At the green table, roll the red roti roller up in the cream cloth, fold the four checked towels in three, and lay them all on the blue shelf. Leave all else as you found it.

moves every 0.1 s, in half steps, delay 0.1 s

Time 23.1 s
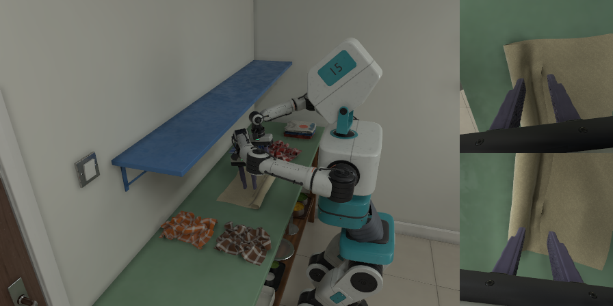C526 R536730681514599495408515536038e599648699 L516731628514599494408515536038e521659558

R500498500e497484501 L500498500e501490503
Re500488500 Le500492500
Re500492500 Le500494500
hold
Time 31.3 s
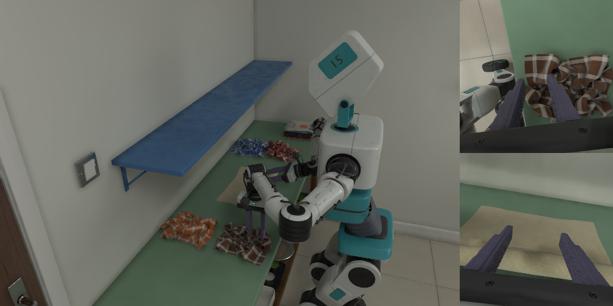C526 R532730653412534534536499593080e613685698 L517720526500600500407500536038e538651454

R501520498
R498514499
R500508500
hold
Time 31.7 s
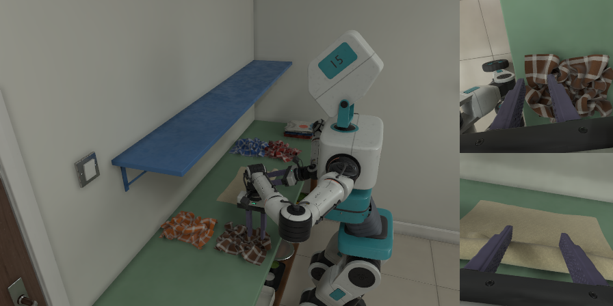C526 R532735653412534534536499593080e613687697 L517720526500600500407500536038e538651454

hold
hold
R500502500
R500504500500502500500
R503506499
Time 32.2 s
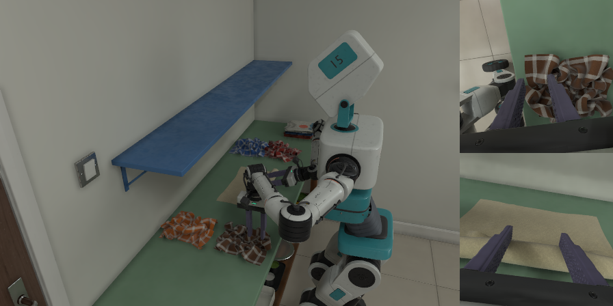C526 R532735653412534534536499593080e613687697 L517720526500600500407500536038e538651454

R503508499498500499500
R501512498
R496516500
R490516504
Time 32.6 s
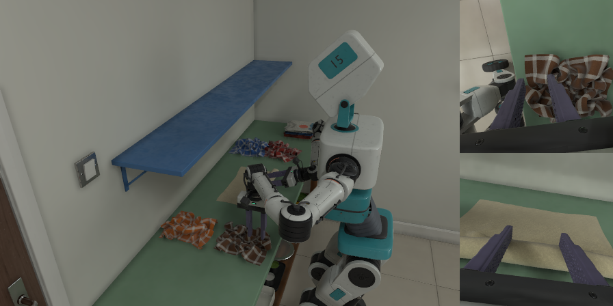C526 R532736653412533535537500593081e613688697 L517720526500600500407500536038e538651454

R482518506
R479518508
R477518508
R476518510
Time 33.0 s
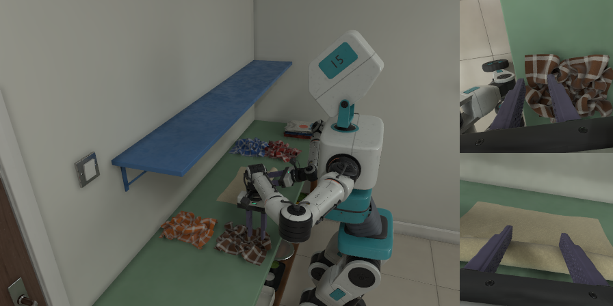C526 R528736654412533535537499593081e611687697 L517720526500600500407500536038e538651454

R477518508
R476518510
R476520510
R476520510
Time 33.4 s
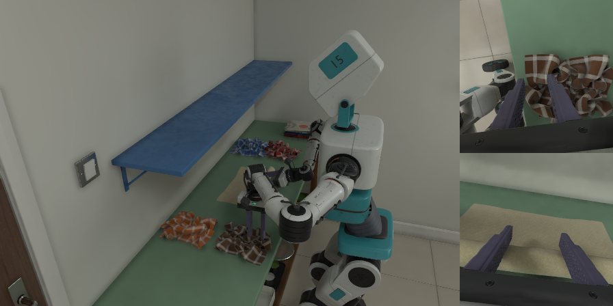C526 R522737656412533535537500593080e610687697 L517720526500600500407500536038e538651454

R478518510
R478520510
R476520510
R476520510
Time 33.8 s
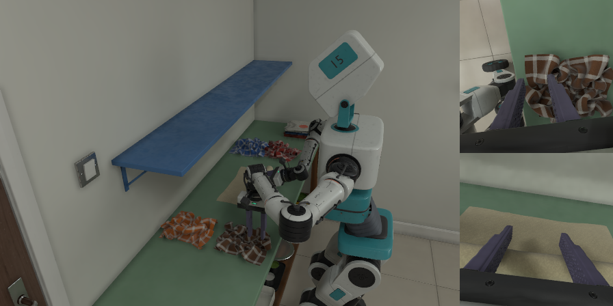C526 R516738659412533534536500593080e608686696 L517720526500600500407500536038e538651454

R478520510
R478520510
R476518510
R477518508
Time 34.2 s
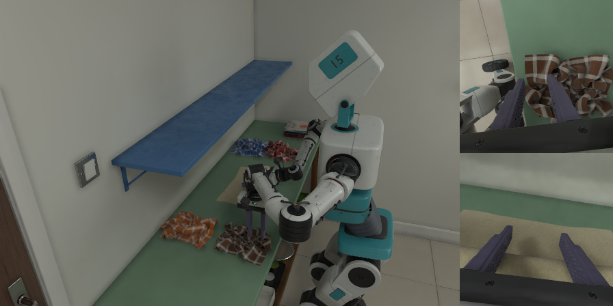C526 R511739661412534534537500593080e606685696 L517720526500600500407500536038e538651454

R476518510
R476518510
R476516510
R482516507
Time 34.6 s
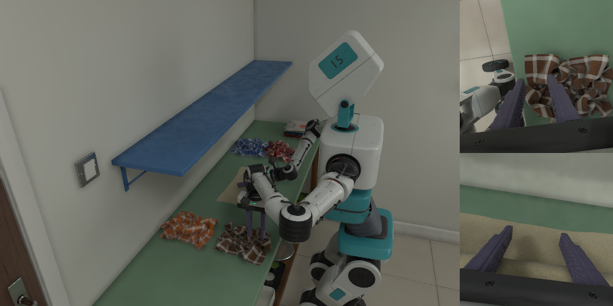C526 R505741663413534534536500593080e603685695 L517720526500600500407500536038e538651455

R486516507
R492514503
hold
hold
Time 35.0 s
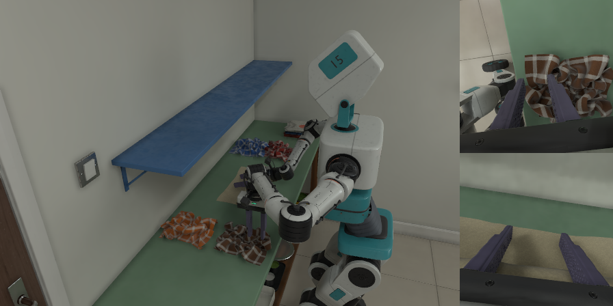C526 R501742665413535534536500593080e602685694 L517720526500600500407500536038e538651454

hold
R503500499
R504488500499500502500
R512476497
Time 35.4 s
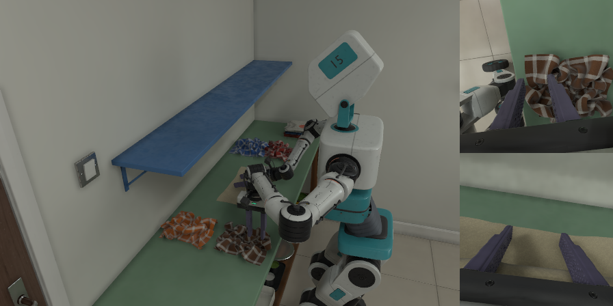C526 R501741664413535534536500593080e602685694 L517720526500600500407500536038e538651454

R523470492
R536474487
R546480485
R548488484
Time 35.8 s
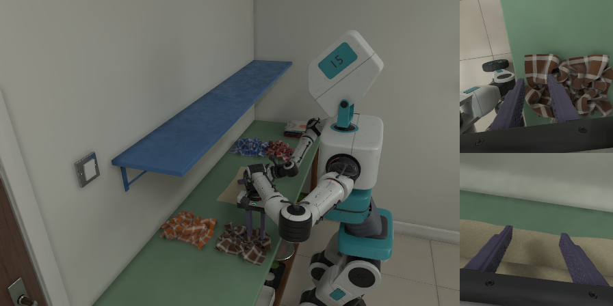C526 R507736662412534534536500593080e605684696 L517720526500600500407500536038e538651454

R544496484
R533506488
R520512493
R508508497
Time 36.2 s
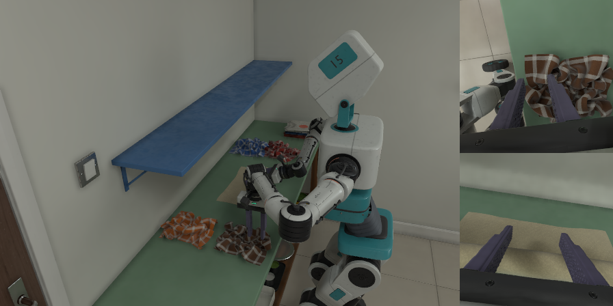C526 R516735659412534534536500593080e609685697 L517720526500600500407500536038e538651454

hold
hold
R500502500
R501504498
R498506499
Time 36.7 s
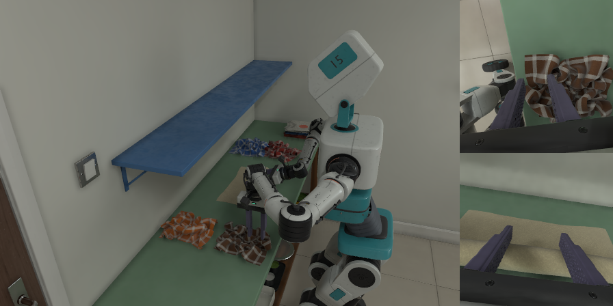C526 R516736659412534534536500593080e609685697 L517720526500600500407500536038e538651454

R492508503
R484512506500498500500
R476514510
R472518510
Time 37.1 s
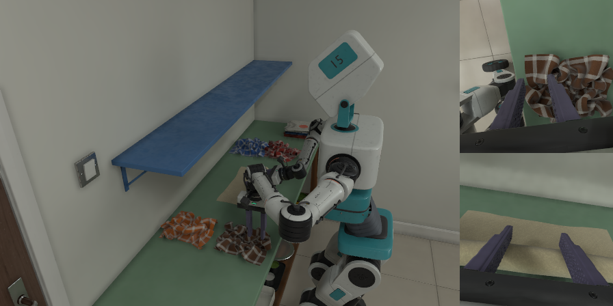C526 R514737660412533534536500593080e609686697 L517720526500600500407500536038e538651454

R471520512
R471520512
R474520511
R473522512
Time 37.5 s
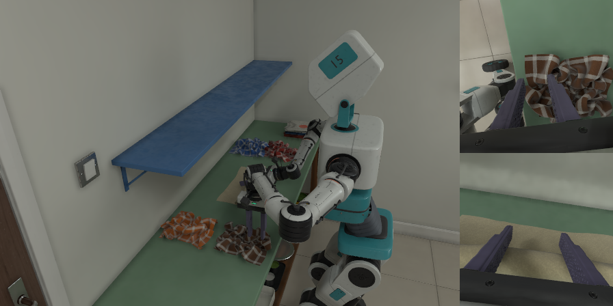C526 R507738662412533534536500593080e606686696 L517720526500600500407500536038e538651455

R471522512
R471522512
R471522512
R473522512
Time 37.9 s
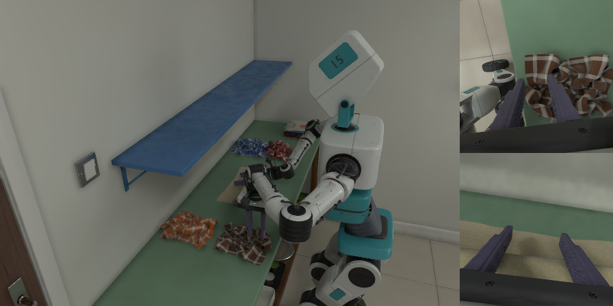C526 R500739665412533534536500593080e603685695 L517720526500600500407500536038e538651455

R473522512
R471522512
R471522512
R471520512
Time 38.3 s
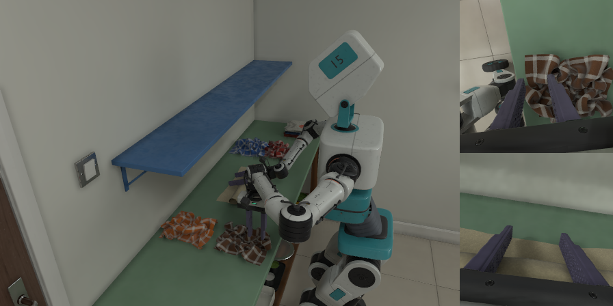C526 R493741668412534534536500593080e600686694 L517720526500600500407500536038e538651455

R471522512
R476518511
R481516509
R489516506
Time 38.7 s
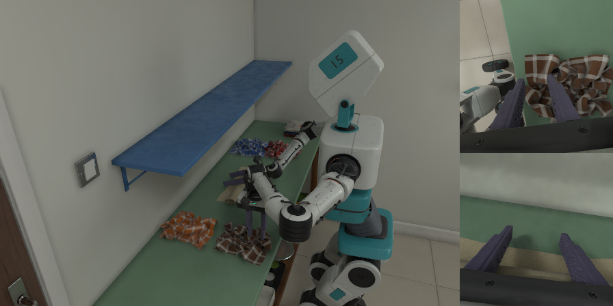C526 R487742670412534533536500593080e597686692 L517720526500600500407500536038e538651455

hold
hold
hold
R504512502
